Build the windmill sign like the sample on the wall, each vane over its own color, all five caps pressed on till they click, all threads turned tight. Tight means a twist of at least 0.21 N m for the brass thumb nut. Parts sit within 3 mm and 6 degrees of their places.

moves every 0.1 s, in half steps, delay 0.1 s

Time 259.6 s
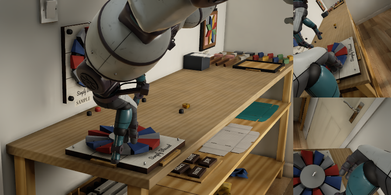C515 R486604604499600500405499469045t522524653i529590655m506590655e585498685 L488611529500600501478500402119t521512652i533375655m509372655e522498418

R596506582498462499500t500503499i500496499m500498499e563424533 L536504614498516499500t500488500i501509499m500511500
R613506560500466500500t500501500i500499500m500500499e588478556 L541506630500518500500i501510499m500511500
R624508543501470498500m500501500e610526570 L538506633500518500500i500510500m500511500
R632508529500472497500e623554573 L538506633500516500500t500498498i500510500m500511500
R632502519500474497500e620542560 L540504632500516500500t500495500i500511500m500511500
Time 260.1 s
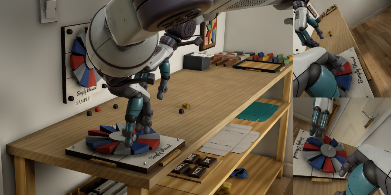C515 R510605623498600500420499440040t522527653i529587655m506588654e606488698 L496612556500600500465500406087t522497653i534391654m509389654e505511433

R635510511501476496500e610528547 L542510629500516500500t500492500i500511500m500511500
R632506509501476496500e606510536 L539506629502518501500t500490500i500511500m500511500
R629506509500476497500e610518532 L538506631502518501500t500489500i500505500m500510500
R625506511500478497500e619538529 L539508629502518501500t500488500i500505500m500505500
R607508509500482497500e603538521 L541508630500516500500t500489500m500503500
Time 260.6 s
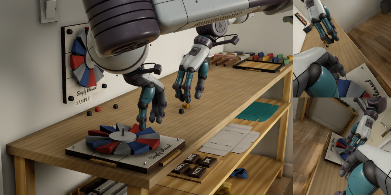C515 R542605627499600500435499424041t522527653i529588655m506589655e635494709 L506613589500600500451500413060t522487653i534407655m509406654e487525461

R578502507500486497500 L540506632502516501500t500499500m500502500
R542504502 L539508629500518500500t500490499i499507499m500507498
L538510628500518500500t500499500i500501500m500501500e478536640
R500502500 L537506629502518501500e486528643
L538508631502516501500t500500501e495526640
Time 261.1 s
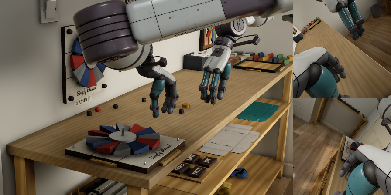C515 R559606628500600500442500418041t522527653i529588655m506589655e651499713 L516615623500600499438499421041t522474653i533413654m509413653e478537496

L541506630502516501500t500499500e505526640
L541506630502516501500i500499500m500499500e514524639
L541506627502518501500e521522640
L539508629502518501500e529520639
L539508629502516501500e540516637
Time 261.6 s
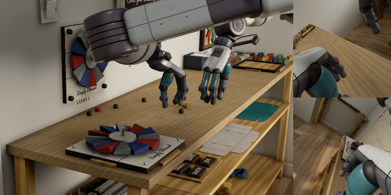C515 R559606629500600500442500418041t522527653i529588655m506589655e651499713 L526617656500600499427499431044t522474653i534410654m509410654e479543533

L538506631502516501500e549512636
L538506628502516501500e558510634
L538510621502516501500e563512627
L530512599502512501500e559510601
L519516567502508501500e546508571
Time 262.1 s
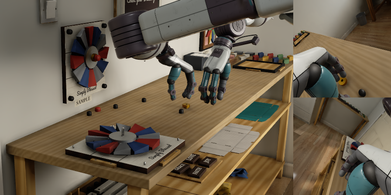C515 R559606629500600500442500418041t522527653i529588655m506589655e651499713 L536619688500600499418499443045t522475653i534410654m509410654e492547568

L508514532502504501500
hold
R500500497
L497500498
hold
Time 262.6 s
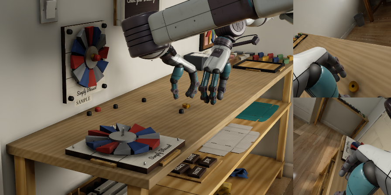C515 R559606628500600500442500418041t522527653i529588655m506589655e651499713 L539622697500600500415499447045t522474653i534410654m509410654e499548578

hold
hold
hold
R500500500
hold
hold
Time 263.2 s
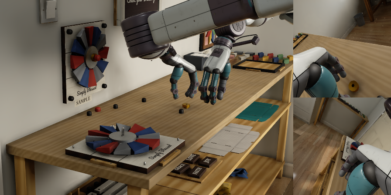C515 R559606628500600500442500418041t522527653i529588655m506589655e651499713 L539622697499600500416499446045t522474653i534410654m509410654e499548578

L510514487
L518530476
L517542478
R500500500 L509540489501500498500
L502526497
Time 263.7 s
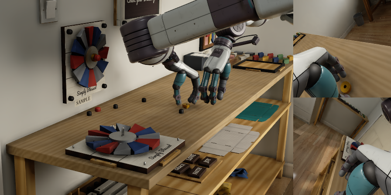C515 R559606628500600500442500418041t522527653i529588655m506589655e651499713 L541628694499600500416499446045t522475653i534410654m509410654e498551575

hold
hold
Lt500499500i500501500m500502500
Lt500495500i500505500m500505500
hold
